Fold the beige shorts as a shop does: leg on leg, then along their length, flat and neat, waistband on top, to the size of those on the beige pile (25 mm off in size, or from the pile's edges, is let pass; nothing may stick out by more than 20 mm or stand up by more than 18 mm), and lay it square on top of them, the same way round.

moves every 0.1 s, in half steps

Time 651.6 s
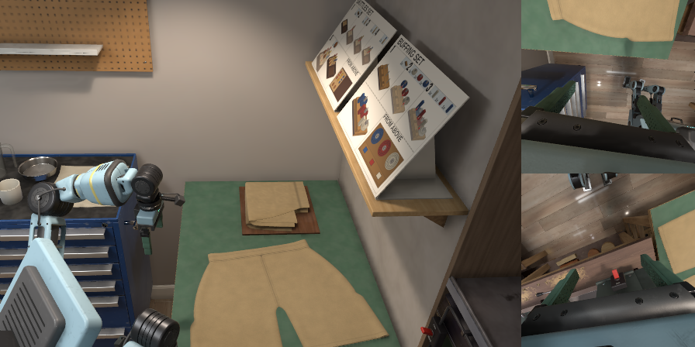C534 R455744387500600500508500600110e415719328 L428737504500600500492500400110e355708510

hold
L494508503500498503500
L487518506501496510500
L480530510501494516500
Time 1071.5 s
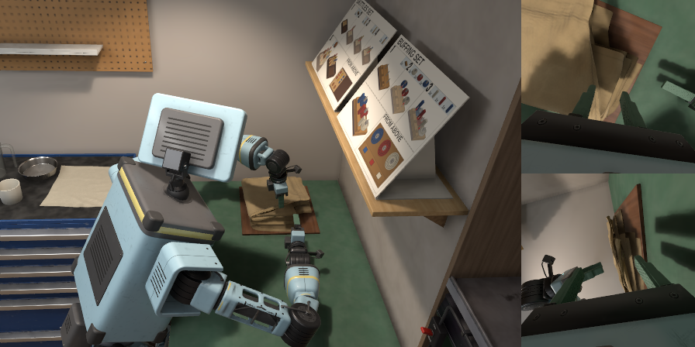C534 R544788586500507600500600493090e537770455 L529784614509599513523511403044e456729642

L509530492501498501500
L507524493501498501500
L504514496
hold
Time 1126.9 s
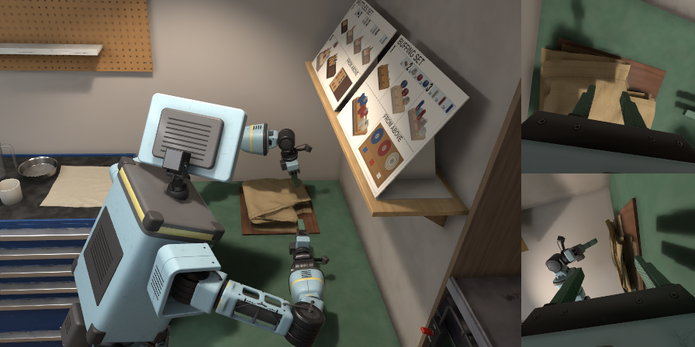C534 R548788578500507600500600493090e539762450 L545779645524597498515495401052e456731642

L438446503501500504540e447470534
L436446501503500503540
L435452500501500504530
L439448498501500504500
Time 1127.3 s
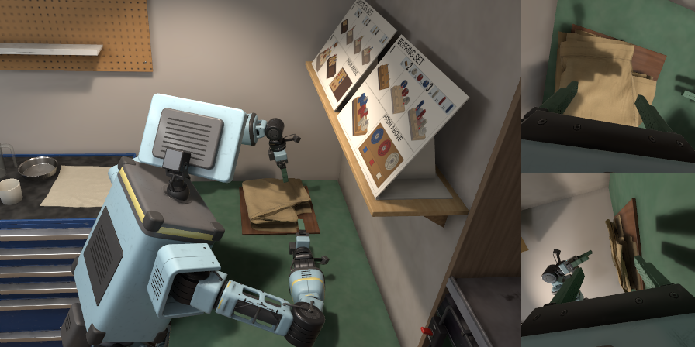C534 R548788578500507600500600493090e539762450 L531767645522598500515497401109e444725649

L442450499
L442452499503498503500
L443456500
L445458499500500503500
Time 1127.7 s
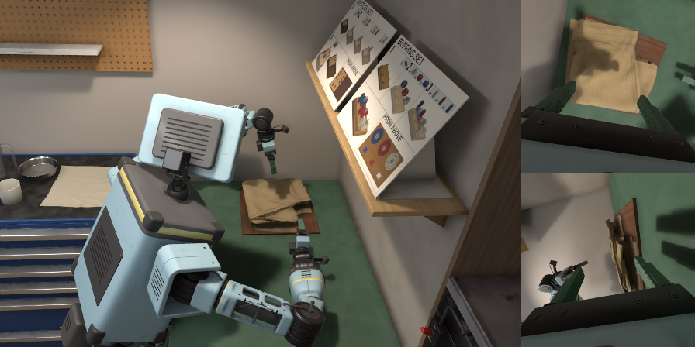C534 R548788578500507600500600493090e539762450 L519757645520598502516499401110e434721653

L448464499500500503500e463480510
L452466498
L458470498503500503500
L462476500
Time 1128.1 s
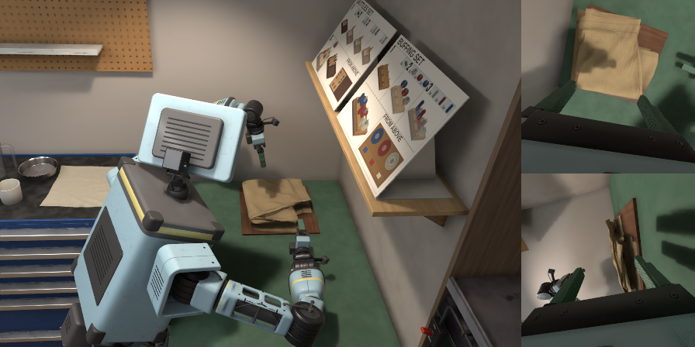C534 R548788578500507600500600493090e539762450 L508749644519598503516500401110e426718655

L466480498500500503500
L472484499
L484490501
hold
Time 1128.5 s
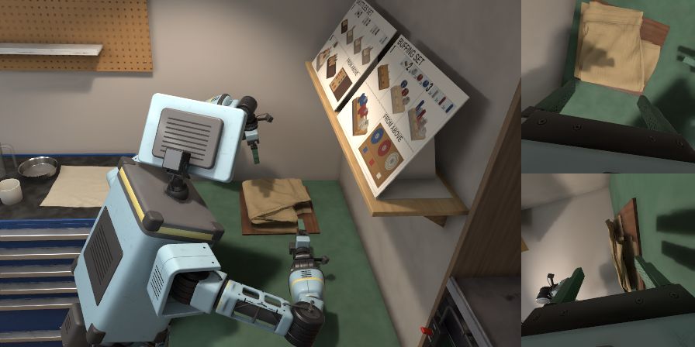C534 R548788578500507600500600493090e539762450 L502746644518598503516500401110e422718656

L501500499
hold
hold
hold
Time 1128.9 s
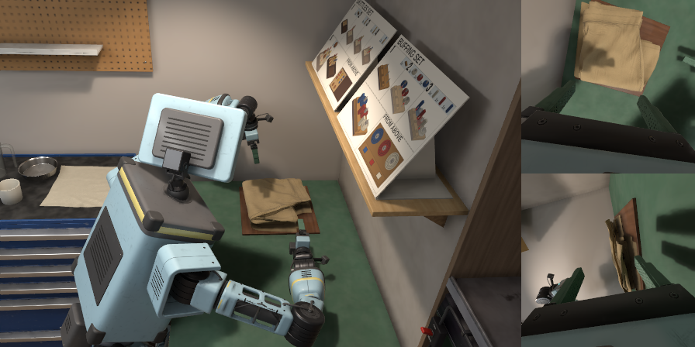C534 R548788578500507600500600493090e539762450 L502746644517598503516500401110e422718656

L502508493500500500480
L505516485500500500460
L508522479499500501463
L510526475499500501460
